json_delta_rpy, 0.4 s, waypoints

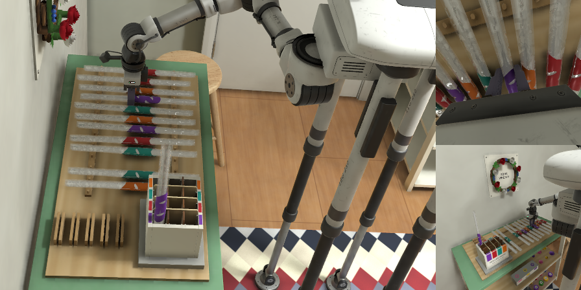R 682 -270 31, 0 0 -100, 0 -100 0, 26. Base. Camera 688 1304 1366, -13 -71 -69, -99 6 13

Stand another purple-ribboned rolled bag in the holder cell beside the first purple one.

{"arm": {"position": {"x": -0.2, "y": -0.1, "z": 0.2}, "rotation": {"roll": 0.1, "pitch": 0.0, "yaw": 0.0}, "grip": 0.11}, "base": {"forward": -0.1, "left": -0.1, "turn_left": 0.0}}
